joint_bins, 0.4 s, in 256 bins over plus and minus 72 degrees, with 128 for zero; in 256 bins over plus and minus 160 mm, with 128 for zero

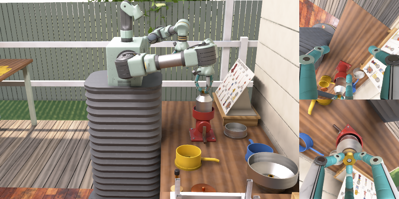R joints 101 14 -96 102 -112 102 134, 447 -1 288, 0 0 -100, -19 98 0, 27, tips 0 -22 146, 19 11 146, -18 11 146. L joints 95 70 -72 131 -123 135 73, 339 329 349, 0 0 -100, 51 86 0, 108, tips 0 62 147, 54 -31 147, -54 -31 147. Torso joints 375. Base. Camera 211 -1627 861, -4 93 -36, 100 4 -1

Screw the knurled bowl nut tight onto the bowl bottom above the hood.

125 128 132 127 124 133 167 22 128 129 127 127 127 127 129 127 128 128 128 128 128 128 128 128 195 128 128 128 128 128 128 128 128 128 128 128 128 128
